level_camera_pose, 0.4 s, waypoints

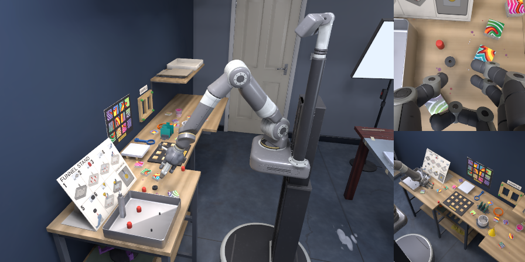R -171 840 1237, -46 88 11, 24 0 97, 40, tips 0 -33 176, 30 29 178, 0 31 178, -30 -25 119. Base. Camera 951, 0 43 90, 100 -1 0
R457710559454588511524500597040t500500500i500500500m500500500r500500500 B500500500

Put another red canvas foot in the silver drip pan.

R476715594454588509518500598040i500500501r500500501
